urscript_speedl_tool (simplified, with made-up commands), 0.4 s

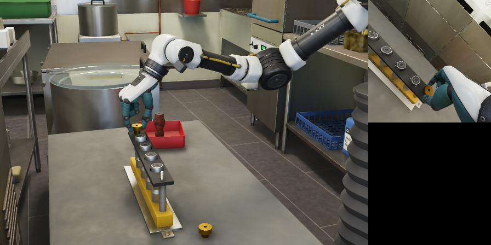R -125 403 1090, 0 100 0, -87 0 -50, 10, tips 13 29 124, 15 64 125, 7 44 63, -10 42 56, -22 41 51. Base. Camera 538, 0 34 94, 100 0 0

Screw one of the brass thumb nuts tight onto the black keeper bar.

speedl(in_tool([-0.001, -0.001, -0.001, 0.00, -0.02, 1.15]), a=5)
rq_move(255)
set_thumb([0.000, 0.000, 0.000])
set_index([0.000, 0.000, 0.000])
set_middle([0.000, 0.000, 0.000])
set_ring([0.000, 0.000, 0.000])
set_little([0.000, 0.000, 0.000])
set_base([0.000, 0.000, 0.000])
